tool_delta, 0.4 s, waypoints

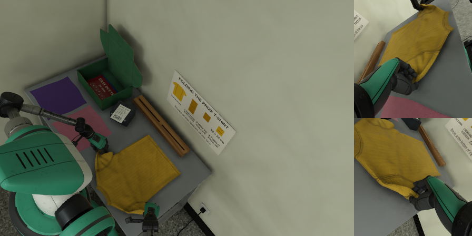R 138 1510 384, 0 100 0, 10 0 99, 0, tips 15 45 122, 20 58 125, 4 55 124, -13 53 122, -27 55 109. L -155 1518 721, 0 100 0, -95 0 31, 12, tips 15 -33 124, 21 -61 125, 4 -60 125, -13 -61 122, -28 -63 110. Base. Camera 1534, 16 82 54, 98 -19 0

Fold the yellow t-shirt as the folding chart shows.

R500500500t504526486i500483493m501494497r500500500 L503514502499501482501t500500500i499501501m500499501r500501500l500500500 B500500500
